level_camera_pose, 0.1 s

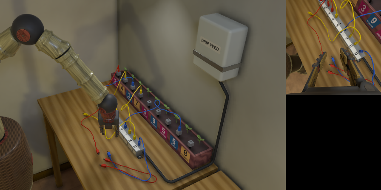R -128 1001 1161, -3 91 41, 100 1 4, 51. Base. Camera 1141, 2 56 83, 100 -3 0
R468750540497591541600501504051 B500500500

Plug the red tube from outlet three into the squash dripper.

R462752541497599513598500521051
